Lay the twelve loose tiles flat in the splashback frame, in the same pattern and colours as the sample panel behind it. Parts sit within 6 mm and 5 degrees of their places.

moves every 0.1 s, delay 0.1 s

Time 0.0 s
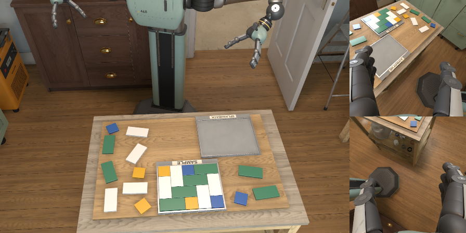C549 R372721598534579449417500444126t500425645i523574647m500574647r477574647e355693705 L571726534437561451434491574126t500576645i523426647m500426647r477426647e620707642

hold
R500498500 L500498500
R500493500e500493500 L500493500e500493500
R500486501e500486501 L500486501e500486501
R500480501e500480501 L500480501e500480501
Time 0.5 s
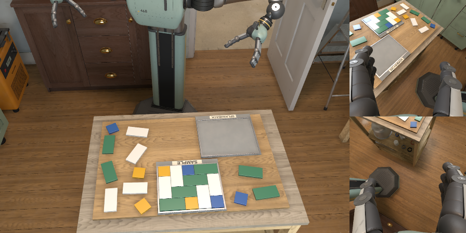C549 R373719598534579449417500444126t500425645i523574647m500574647r477574647e355691704 L571724534437561451434491574126t500576645i523426647m500426647r477426647e620706642

R500476501e500478499 L500476501e500478499
R499475501e499479498 L500475501e500479498
R499476500e499479499 L500476500e500479499
R500480500e500480500 L500479500e500480500
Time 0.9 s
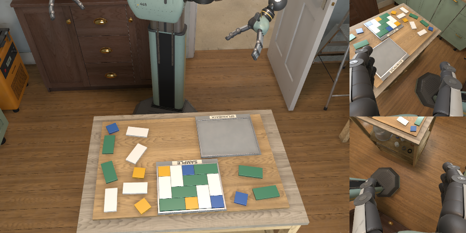C549 R372708598534579449417500444126t500425645i523574647m500574647r477574647e355682704 L571713535437561451434491574126t500576645i523426647m500426647r477426647e620697642

R500482501e500481500 L500481500e500481500
R500479501e500479500 L499478500e500479500
R500478500e500478500 L499478501e500479500
R500480500e500479500 L500480501e500480501
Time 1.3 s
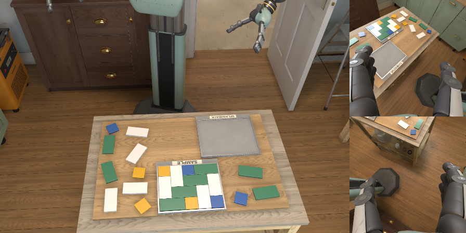C549 R373699598534579449417500444126t500425645i523574647m500574647r477574647e355673704 L571704534437561451434491574126t500576645i523426647m500426647r477426647e620688641

R500480500e500480500 L500480500e500480500
R500481501e500481500 L500480500e500481500
R500480501e500480501 L500479501e500480500
R500480501e501479501 L500480501e500479501
